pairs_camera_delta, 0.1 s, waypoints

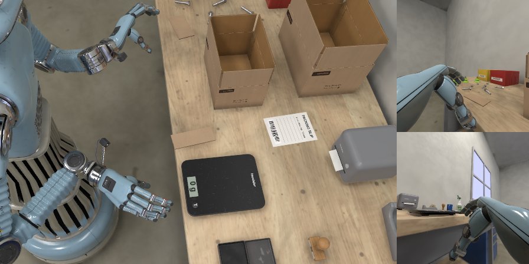R -121 180 1111, 74 28 61, 53 30 -79, 108, tips 16 23 126, 25 155 127, 7 155 127, -11 156 122, -28 156 103. L -158 -340 1307, 70 18 69, -14 98 -12, 108, tips 16 -23 126, 25 -155 127, 6 -155 127, -11 -156 122, -28 -156 103. Camera 1693, 7 -50 -86

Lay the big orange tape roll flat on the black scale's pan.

R: position x=-11 y=+14 z=+25 rotation rx=-8.6 ry=-8.8 rz=-1.5 | L: position x=-19 y=+15 z=+25 rotation rx=+5.4 ry=-6.8 rz=+7.5
